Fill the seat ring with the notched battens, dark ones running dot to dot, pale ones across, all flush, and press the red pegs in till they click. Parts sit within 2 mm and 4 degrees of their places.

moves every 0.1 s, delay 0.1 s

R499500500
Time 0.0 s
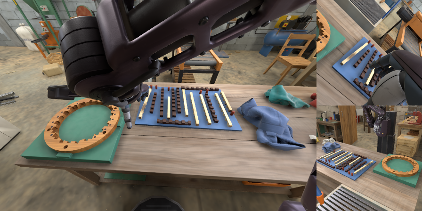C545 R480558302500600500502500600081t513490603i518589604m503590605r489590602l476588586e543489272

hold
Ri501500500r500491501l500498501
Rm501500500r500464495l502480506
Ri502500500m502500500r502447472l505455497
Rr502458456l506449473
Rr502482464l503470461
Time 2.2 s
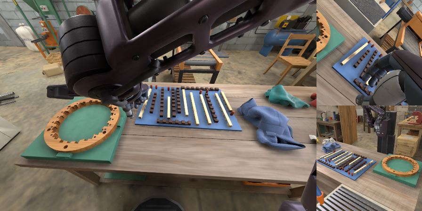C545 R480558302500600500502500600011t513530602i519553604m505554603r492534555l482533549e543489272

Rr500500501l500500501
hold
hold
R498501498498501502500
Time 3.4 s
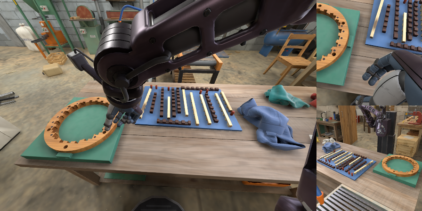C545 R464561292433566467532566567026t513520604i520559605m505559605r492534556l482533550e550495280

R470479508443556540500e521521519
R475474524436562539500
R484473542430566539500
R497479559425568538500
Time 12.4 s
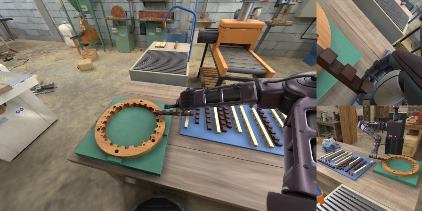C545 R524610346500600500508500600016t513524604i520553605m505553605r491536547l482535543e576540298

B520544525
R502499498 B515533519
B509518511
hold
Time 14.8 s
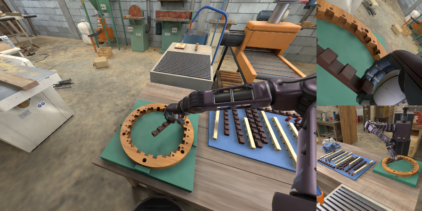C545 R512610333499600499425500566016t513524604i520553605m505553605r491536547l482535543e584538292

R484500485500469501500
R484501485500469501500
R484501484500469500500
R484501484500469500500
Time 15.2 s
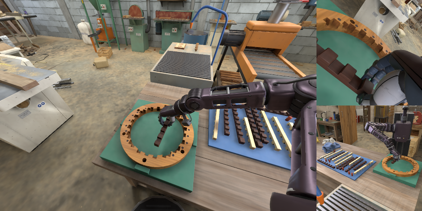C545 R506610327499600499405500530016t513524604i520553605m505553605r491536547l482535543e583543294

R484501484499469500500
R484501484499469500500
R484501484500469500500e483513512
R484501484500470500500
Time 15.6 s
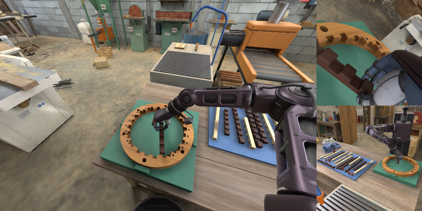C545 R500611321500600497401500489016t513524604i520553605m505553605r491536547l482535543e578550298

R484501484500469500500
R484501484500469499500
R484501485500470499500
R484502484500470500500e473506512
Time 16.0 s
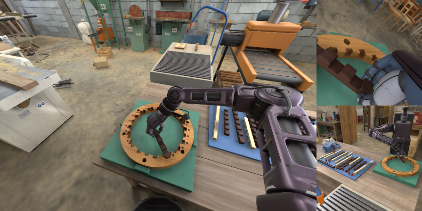C545 R494611315501600498414500450016t513524604i520553605m505553605r491536547l482535543e569554303

R485503484500470500500e470501512
R485503484500470500500e468499511
R484503485500471499500e467501509
R486504486500474499500
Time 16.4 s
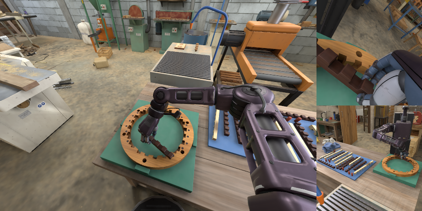C545 R488613309502600498441500419016t513524604i520553605m505553605r491536547l482535543e557556307

R488504488500478499500
R491505491500484500500
R493505493500488500500
R496504496
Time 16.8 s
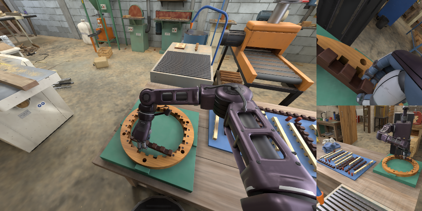C545 R484614305503600499465500406016t513524604i520553605m505553605r491536547l482535543e549557309

hold
hold
R500499499
hold
R499499499500499500500
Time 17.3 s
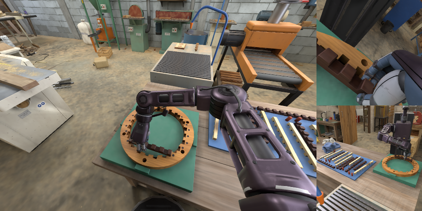C545 R484615304503600499469500405016t513524604i520553605m505553605r491536547l482535543e548558309

R498499498
R498500498500499499500
hold
R499501499
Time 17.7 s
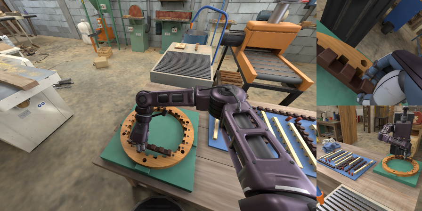C545 R484615304504600499470500405016t513524604i520553605m505553605r491536547l482535543e547558309

R499502499t500510497
R500503499
R500504499
hold
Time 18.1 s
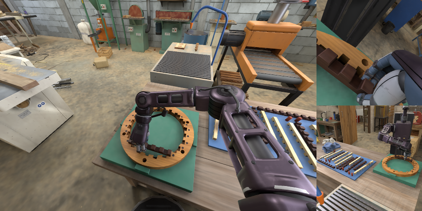C545 R484616304504600499470500405016t512524604i520553605m505553605r491536547l482535543e547558309

hold
R499500499
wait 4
R498500499e499495500
Re498491501
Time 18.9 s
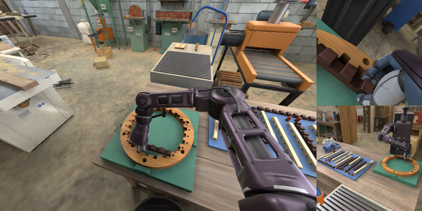C545 R484617304504600499470500405016t512524604i520553605m505553605r491536547l482535543e547558309

R499501499
hold
hold
hold
R499501499
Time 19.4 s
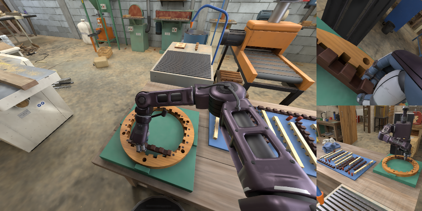C545 R483616304504600499470500405016t512524604i520553605m505553605r491536547l482535543e546555309

R499502499t500507498i499496499m500497498e499497501
R499502499t500503500i500499500m500499500e500497500
Rt500499500i500501500m500501500e500498500
Rt500497500i500504500m500504501
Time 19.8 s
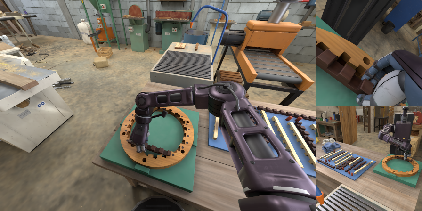C545 R483617304504600499470500405018t512523605i520553605m505552604r491536547l482535543e546555309

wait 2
Rt500500499
Rt500501500m500504501
hold
Rm500505501
Rm500505501
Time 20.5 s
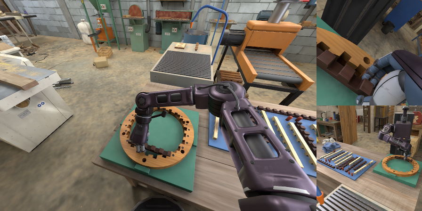C545 R483617304504600499470500405021t512522604i520557605m505554604r491536547l482535543e546555309

Rm500506502
hold
Rm500506502
R499499498m499507502
R499494498
R501490501m500507502e500491500
R503486505e501482499
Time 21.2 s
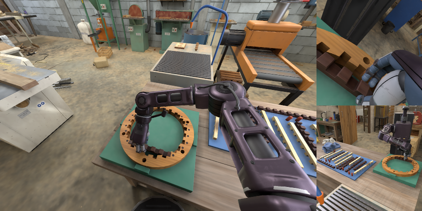C545 R483616304504600499470500405024t512522604i520557605m504559605r491536547l482535543e546554309

R505489508t500499500i500501500m501499500r500498502l500498502e501484499
R505495508m501497499r500498505l500498505e502492499
R504500507r500498505l500500504
R501504503r500500502l501500502
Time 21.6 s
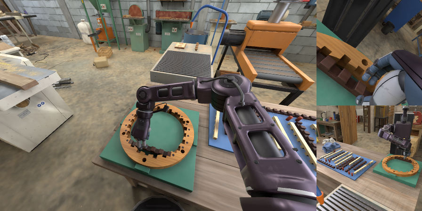C545 R485612307504600499470500405025t512521604i520558605m505559605r491534551l481533546e547549309

R500505500r500500502l501500501
R499506499l500500501
R499506499r500500502l500500501
R499506499r500500502l500500501
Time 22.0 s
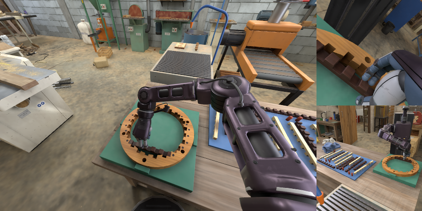C545 R486614308504600499470500405025t512521604i520558605m505559605r491533553l482533548e546551309

R499506500l500500501
R500506500
R500507500r500500501l501500501
hold
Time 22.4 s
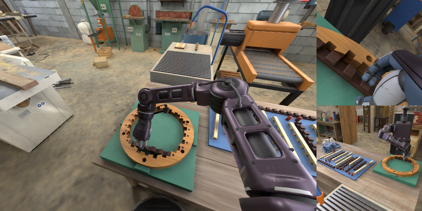C545 R486615308504600498470500405024t512521604i520557605m505558604r491533555l481533549e546552310

R500505501
R500502501i500502501m500501502
R500497501
R500490500i500502501m500501502
R499487500
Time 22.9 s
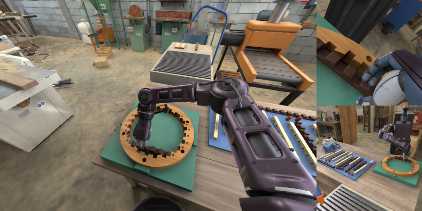C545 R486615308504600498470500405025t512521604i520558606m505558606r491533555l482533550e547551309

R499490499i500500499m500500499
Ri500499499
hold
hold
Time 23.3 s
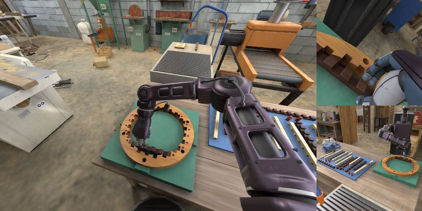C545 R486611308504600499470500405025t512521604i520558605m505558605r491533555l482533550e547550309

hold
hold
Re499498500
R499501499
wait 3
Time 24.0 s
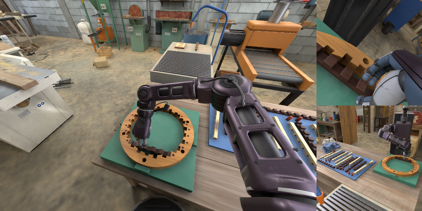C545 R486612308504600499470500405025t512521604i520558605m505558605r491533555l482533550e547550309

R506494501500503500500
R514490503500506500500e516484496
R528491508500512501500e530482493
R539496512501517501500e542486489
R551499516500523500500e554495484
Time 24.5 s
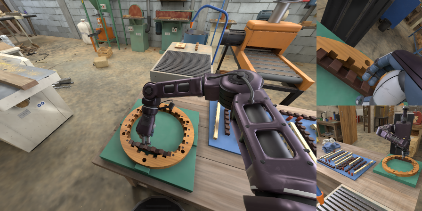C545 R493609310503600499459500409025t512521604i520558605m505558605r491533555l482533550e557544306

R559500518500526500500e559498478
R563501519500527500500e560504473
R563501519501527500500e557506469
R562501519501527500500e549505468
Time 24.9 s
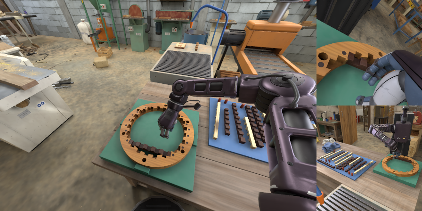C545 R516609317502600498431500428025t512521604i520558605m505558605r491533555l482533550e580545296

R562501519501527500500e542504468
R563501520501528500500e537505468
R562501520501528500500e532504468
R562503519500528500500e525504473
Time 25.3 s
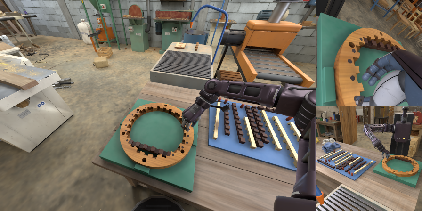C545 R541610325500600499409500458025t512521604i520558605m505558605r491533555l482533550e595547284

R563506519500527499500
R562508519501526499500
R562509520501527499500
R561510519501527499500
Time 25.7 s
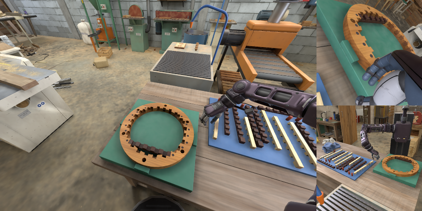C545 R565612333500600499400499494025t512521604i520558605m505558605r491533555l482533550e602550275

R560511519501527499500
R552511516501523499500
R543511514501519499500
R529512510501513499500
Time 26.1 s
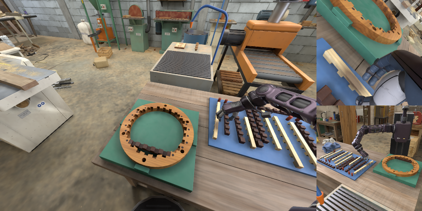C545 R588617340500600500404500528025t512521604i520558605m505558605r491533555l482533550e603555274

R517513506501508499500
R507509503500504500500
hold
hold
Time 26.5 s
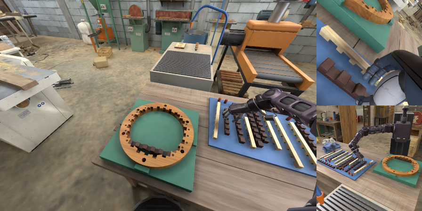C545 R595621342500600500408500538025t512521604i520558605m505558605r491533555l482533550e602558275

hold
hold
hold
R497504500501499499500
R496509501
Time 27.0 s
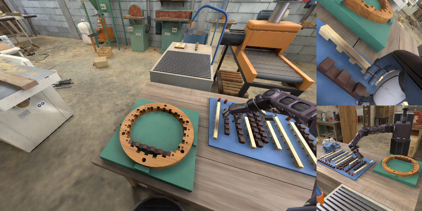C545 R595622342500600500407500538025t512521604i520558605m505558605r491533555l482533550e602558275

R496512501
R498512500
R499510499
R499507499t500504500i500496500m500495500
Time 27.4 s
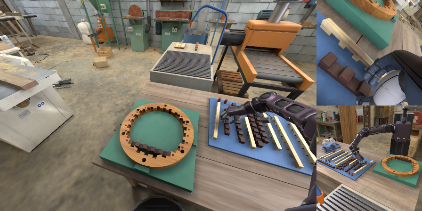C545 R594626343500600501407500537025t512521604i520558605m505558605r491533555l482533550e601561276

R499504499
R499502499t500504500i500496500m500495500
Rt500504500i500496500m500495500
Rt500499500i500496500m500501500
Rt501503499i500499500m500498499
